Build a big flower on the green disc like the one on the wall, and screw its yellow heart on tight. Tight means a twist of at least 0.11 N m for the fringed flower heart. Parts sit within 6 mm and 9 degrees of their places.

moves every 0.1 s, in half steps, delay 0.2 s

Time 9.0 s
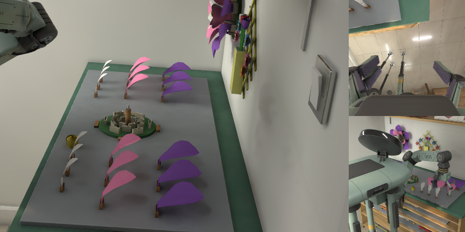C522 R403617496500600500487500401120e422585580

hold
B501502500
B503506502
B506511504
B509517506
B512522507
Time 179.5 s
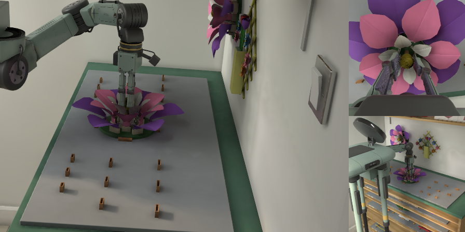C522 R479646630500600500517500598039e430605703

R500496498500406500500
R500496500500380500500e472440491
R502500502500378500500e482464494
R502500502500378500500e488478496
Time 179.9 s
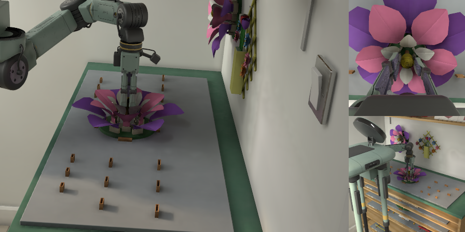C522 R479645629500600500473500596039e427597702

R500500500500380500500e496496500
R498498500500376500500e502506502
R500500500500378498500e502506502
R500500500500380500500e500500500
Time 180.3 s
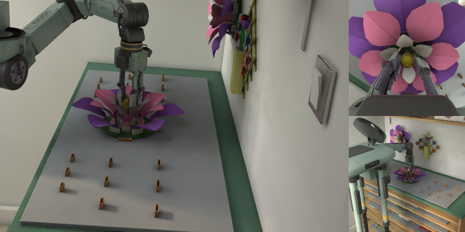C522 R479645629500600501413500549039e425594701

R500500500500380500500e500498500
R500500500500376500500e498496500
R500502500500378500500e500500500
R500500500500380500500e502508502
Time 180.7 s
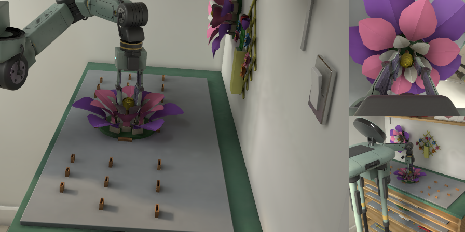C522 R479645629500600500412500452039e425594701

R500500500500376500500e498496500
R500500500500376500500e498496500
R500500500500376498500e500502502
R500500500500376498500e500504502
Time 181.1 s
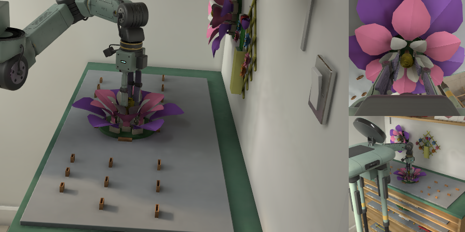C522 R479645629500600500470500405039e426595701

R500500500500378500500e500500500
R500500500498380500500e498498500
R500500500498380500500e494494500
R500500500500388500500e502504500
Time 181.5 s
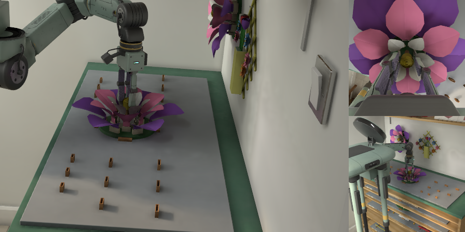C522 R479645629500600501565500424039e425594701

R500500500500402500500e502500498
R500500500500420500500
R500500500500440500486
R500500500500466500500
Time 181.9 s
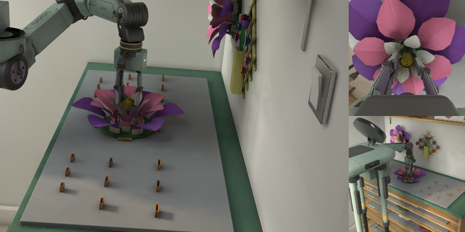C522 R479645629500600500600500492039e425593701

R500500500500486500500
hold
hold
hold
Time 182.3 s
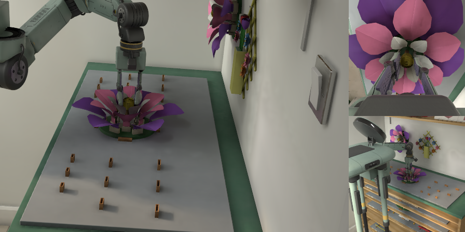C522 R479645629500600500599500514031e424591700

R500500500500510500493
R500502500500550500504
R500504500500594500500e522546510
R500504500500618500500
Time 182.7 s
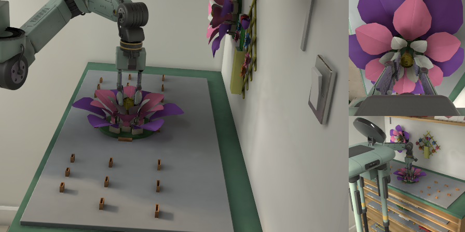C522 R479645629500600500599500511031e424591700

R500504500500622500500
R500504500500622500500e516536504
R500504500500622500500e506516502
R500504500500620500500e500502500
